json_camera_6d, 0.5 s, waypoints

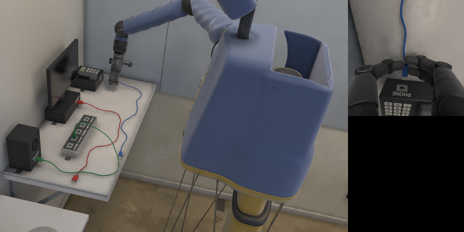R -354 -202 2415, -21 78 59, -13 57 -81, 3, tips 0 -15 159, 15 5 158, -15 14 161. Base. Camera 1289, 13 -81 -57
{"arm": {"position": [-0.354, -0.202, 2.415], "rotation": [0.969, 0.245, 0.022, -0.127, 0.574, -0.809], "gripper": 0.003, "thumb": [0.000, -0.015, 0.159], "index": [0.015, 0.005, 0.158], "middle": [-0.015, 0.014, 0.161]}, "base": [0.000, 0.000, 0.000]}

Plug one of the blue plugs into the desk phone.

{"arm": {"position": [-0.377, -0.200, 2.420], "rotation": [0.975, 0.223, 0.024, -0.112, 0.576, -0.810], "gripper": 0.000, "thumb": [0.000, 0.002, 0.148], "index": [0.015, -0.005, 0.152], "middle": [-0.015, -0.003, 0.152]}, "base": [0.000, 0.000, 0.000]}
